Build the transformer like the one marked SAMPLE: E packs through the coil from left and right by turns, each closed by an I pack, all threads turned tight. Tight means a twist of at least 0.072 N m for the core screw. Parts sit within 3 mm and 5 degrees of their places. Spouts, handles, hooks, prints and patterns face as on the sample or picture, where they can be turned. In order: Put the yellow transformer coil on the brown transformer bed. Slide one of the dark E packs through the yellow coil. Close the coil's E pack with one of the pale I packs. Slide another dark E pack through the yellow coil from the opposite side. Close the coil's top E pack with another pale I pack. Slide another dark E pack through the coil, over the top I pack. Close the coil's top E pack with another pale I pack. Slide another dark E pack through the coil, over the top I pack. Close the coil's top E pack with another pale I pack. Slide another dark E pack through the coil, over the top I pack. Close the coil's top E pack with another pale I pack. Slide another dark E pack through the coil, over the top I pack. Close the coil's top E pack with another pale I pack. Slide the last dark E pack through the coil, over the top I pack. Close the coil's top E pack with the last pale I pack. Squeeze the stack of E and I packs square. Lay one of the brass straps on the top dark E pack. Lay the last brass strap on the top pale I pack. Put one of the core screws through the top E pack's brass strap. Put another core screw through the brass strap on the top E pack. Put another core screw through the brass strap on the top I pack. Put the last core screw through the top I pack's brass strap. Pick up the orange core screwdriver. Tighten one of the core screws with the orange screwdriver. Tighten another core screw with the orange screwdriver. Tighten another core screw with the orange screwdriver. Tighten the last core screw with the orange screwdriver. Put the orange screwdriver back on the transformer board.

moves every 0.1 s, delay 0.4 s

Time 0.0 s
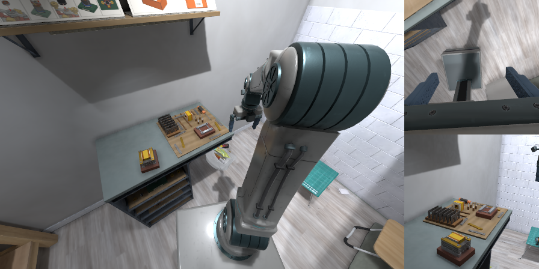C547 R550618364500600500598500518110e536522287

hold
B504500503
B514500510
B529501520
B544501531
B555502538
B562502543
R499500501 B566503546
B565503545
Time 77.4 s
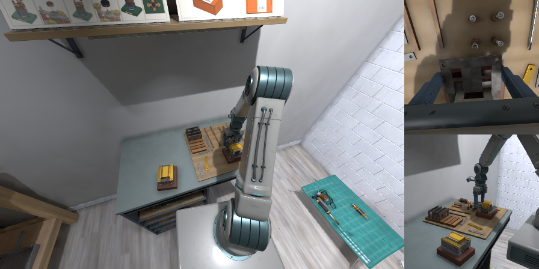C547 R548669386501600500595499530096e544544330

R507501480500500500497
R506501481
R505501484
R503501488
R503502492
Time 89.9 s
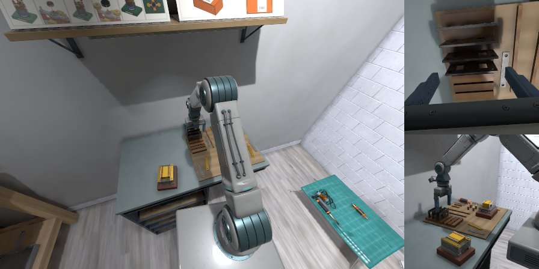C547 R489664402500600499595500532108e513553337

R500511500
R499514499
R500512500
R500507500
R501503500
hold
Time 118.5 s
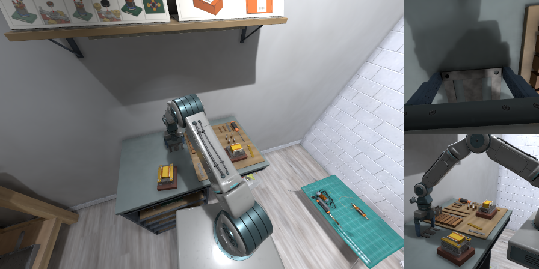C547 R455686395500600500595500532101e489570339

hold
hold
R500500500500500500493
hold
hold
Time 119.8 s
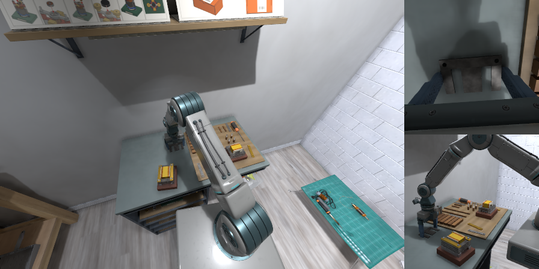C547 R456686391500600500595500532096e489567337

R555487499
R557490498
R557490498
R556490498
R556490498
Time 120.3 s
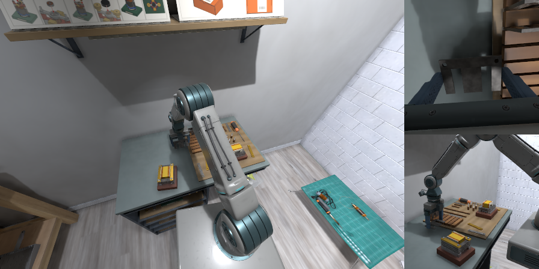C547 R471675390500600500595500532096e501555334

R556491498
R557490498
R557490498
R557490498
R557491498
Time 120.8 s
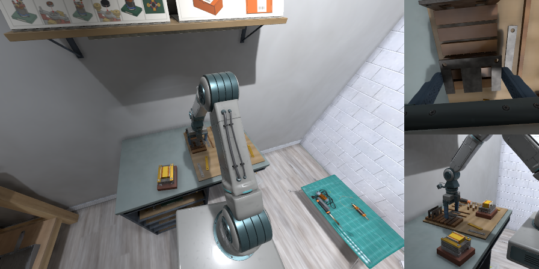C547 R497671389500600500595500532096e514549333

R557491498500501500500
R555491498
R550492498
R538499498500500499500
R525506498
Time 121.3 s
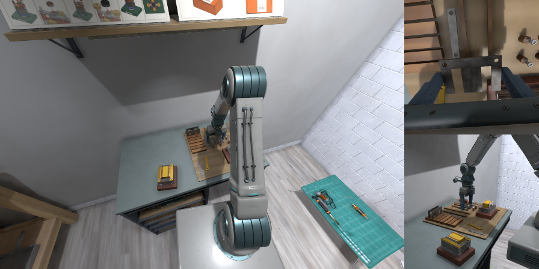C547 R525667388500600500595501532096e530544330

R512509496
R505507495
R501503495
R500501498
hold
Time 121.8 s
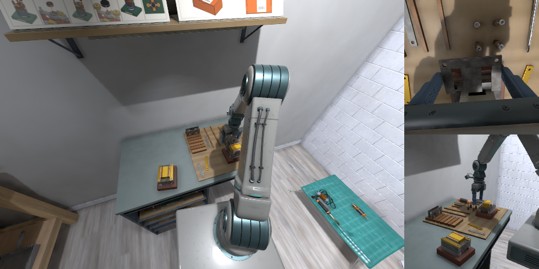C547 R547665387500600500595500531096e541543329

hold
R502499494
R504500488500501500500
R506500482
R506501480
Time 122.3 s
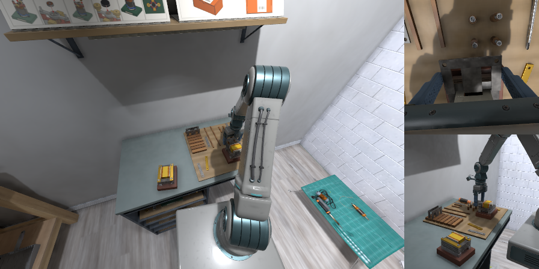C547 R548667386500600500595500531096e542543329

R506501481
R505501483
R504501488
R502501492
R501501496
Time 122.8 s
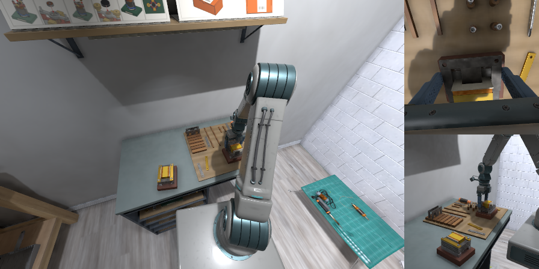C547 R551668378500600500595500530096e543540325

R500500498500500500497
hold
hold
hold
hold
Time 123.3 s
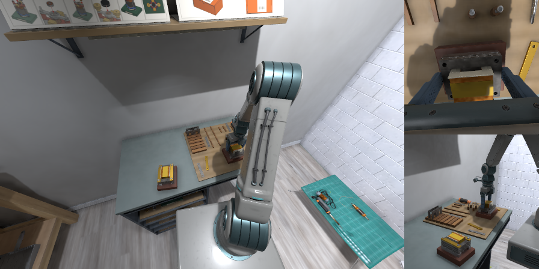C547 R552668374500600500595500530096e544539324

hold
R500500500500500500508
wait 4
R500490500
R499480500500499500500
R494475503500494500500
R489480507500487500500
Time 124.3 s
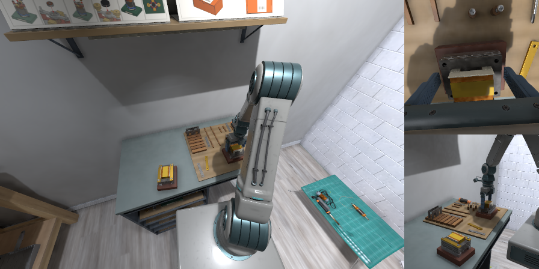C547 R552668374500600500595500530104e544539324

R484490512500483500500
R482499512500481500500
R481505512500480500500
R481507512500479500500
R481508512500480500500
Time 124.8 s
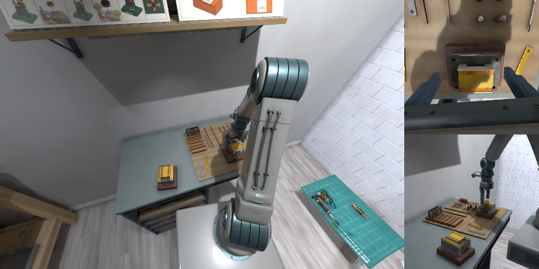C547 R548660376500600500590500544104e542536319

R481509512500480500500
R482508512500480500500
R482508512500480500500
R482508512500480500500
R481509512500480500500
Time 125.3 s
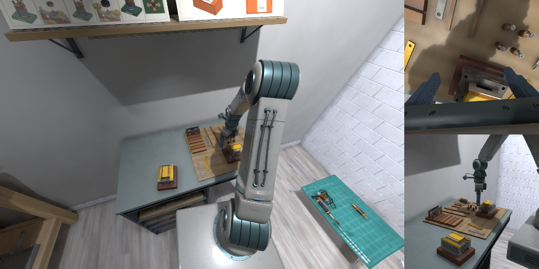C547 R540662382500600499572500570104e541539323

R481509512501480500500
R481508512501480500500
R482508512500480500500
R482508512500480500500
R482509512500481500500
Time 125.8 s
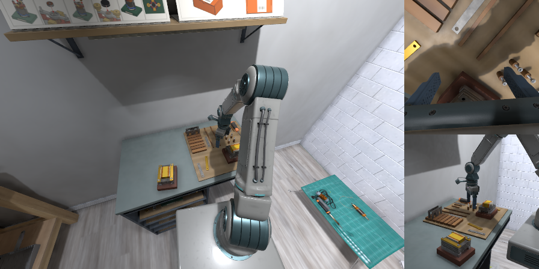C547 R529667389501600499540500592104e540544331

R481508512500480501500
R482508511500480500500
R482508511501481500500
R484507510501483500500
R486506509500485500500
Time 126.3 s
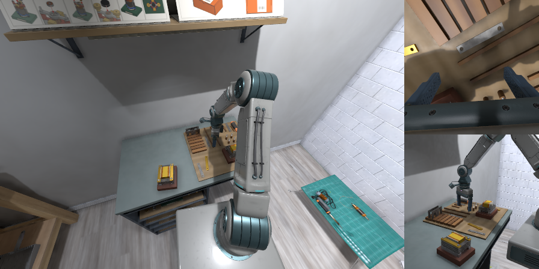C547 R521671394501600499509501600104e539549336

R489505508500488500500
R491504506500491500500
R494502503500495500500
hold
hold
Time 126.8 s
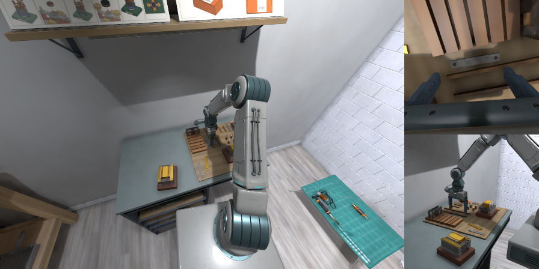C547 R513675399501600499479501598104e537555341

hold
R501506500
R501511499500500501500
R500515499
R500514500
R500513500
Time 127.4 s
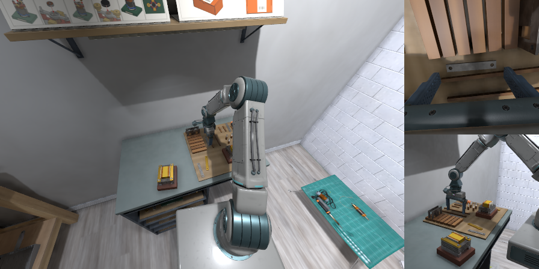C547 R511676400501600500473501596104e537557343

R500511500
R500507500
hold
hold
hold
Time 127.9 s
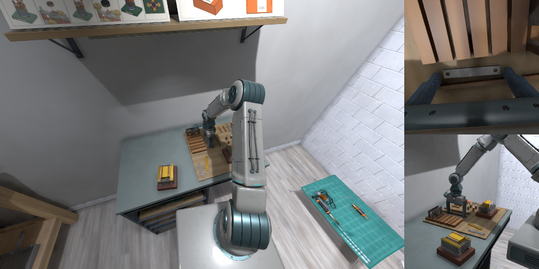C547 R511682400500600499472501596104e537560345

R500500500500500500490
hold
hold
hold
hold
R503493498500502499500
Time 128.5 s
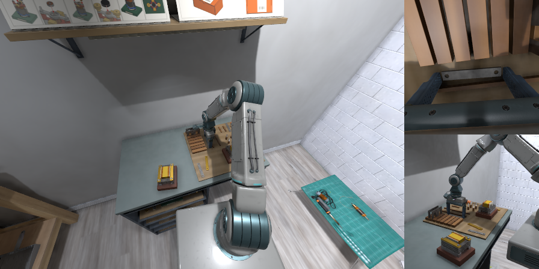C547 R511684400500600500472501596095e537562346

R506486495500505500500
R510482491500510500500
R516483487500515500500
R519482485500518500500
R520481483500520500500
R520481483499520500500
R520481483499520500500
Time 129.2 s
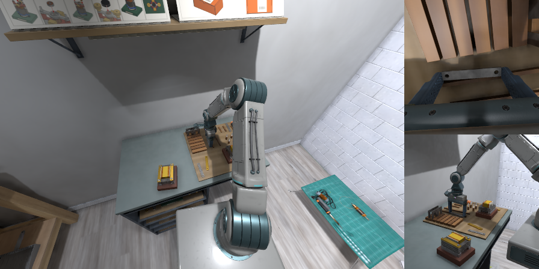C547 R513679398501600500479500598096e537558343

R520481483500520500500
R520481483500520500500
R520481483500520500500
R521482483499520500500
R521481483499520500500
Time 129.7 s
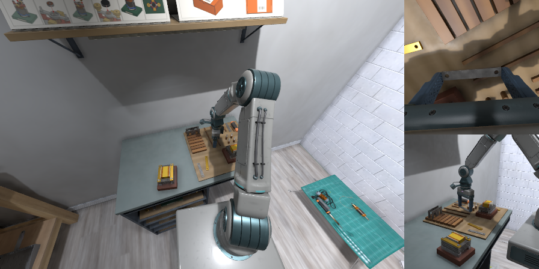C547 R523670390500600499513501599096e540547334

R520481482500520500500
R520481483500520500500
R520482482500520500500
R521482483499520500500
R521481483499520500500
